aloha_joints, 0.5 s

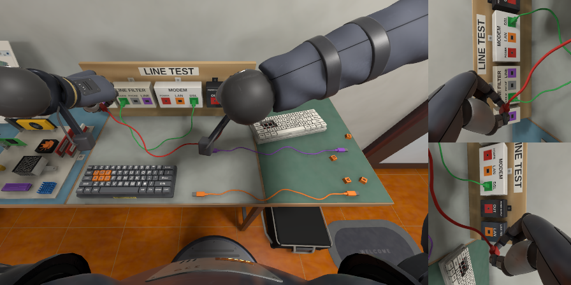R joints 121 23 -108 131 60 -86 60, 461 -73 222, 38 -52 -77, 80 60 -1, 2, tips 15 35 125, 16 59 127, 6 44 64, -10 43 57, -22 42 52. L joints -13 128 11 139 48 -43 41, 474 303 221, 40 49 -77, -77 64 1, 3, tips 15 -34 124, 16 -59 126, 6 -45 64, -10 -42 57, -22 -41 52. Torso joints 634. Base. Head 0 54. Camera 123 0 534, 59 0 -81, 0 -100 0
[-0.228, 2.242, 0.194, 2.422, 0.845, -0.743, 0.716, 0.03, 0.015, -0.034, 0.124, 0.016, -0.059, 0.126, 0.006, -0.045, 0.064, -0.010, -0.042, 0.057, -0.022, -0.041, 0.052, 2.116, 0.397, -1.882, 2.280, 1.043, -1.509, 1.046, 0.02, 0.015, 0.035, 0.125, 0.016, 0.059, 0.127, 0.006, 0.044, 0.064, -0.010, 0.043, 0.057, -0.022, 0.042, 0.052, 0.634, 0.000, 0.000, 0.000, 0.001, 0.940]

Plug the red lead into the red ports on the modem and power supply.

[-0.248, 2.294, 0.182, 2.330, 0.910, -0.390, 0.457, 0.00, 0.017, -0.044, 0.121, 0.018, -0.050, 0.123, 0.006, -0.045, 0.063, -0.010, -0.043, 0.056, -0.021, -0.040, 0.053, 2.076, 0.540, -1.871, 2.251, 0.945, -1.176, 0.684, 0.00, 0.018, 0.051, 0.120, 0.019, 0.043, 0.121, 0.006, 0.045, 0.063, -0.010, 0.044, 0.056, -0.022, 0.042, 0.051, 0.634, 0.000, 0.000, 0.000, 0.001, 0.940]
